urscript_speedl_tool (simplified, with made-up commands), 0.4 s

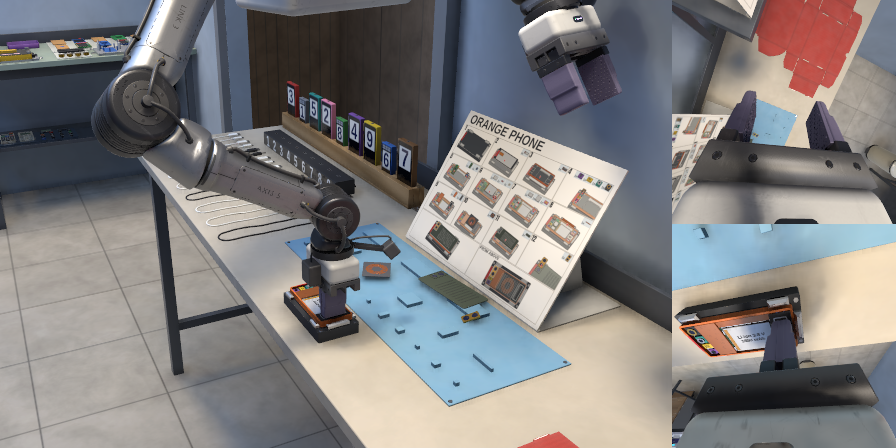R -6 602 1016, 1 100 0, 44 0 -90, 0. L 304 205 844, 37 83 -42, -76 1 -65, 63. Base. Camera 645, 0 41 91, 100 0 0

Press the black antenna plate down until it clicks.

right: speedl(in_tool([0.000, 0.001, 0.026, 0.00, 0.00, 0.00]), a=5)
right: rq_move(255)
left: speedl(in_tool([0.000, 0.000, 0.000, 0.00, 0.00, 0.00]), a=5)
left: rq_move(84)
set_base([0.000, 0.000, 0.000])
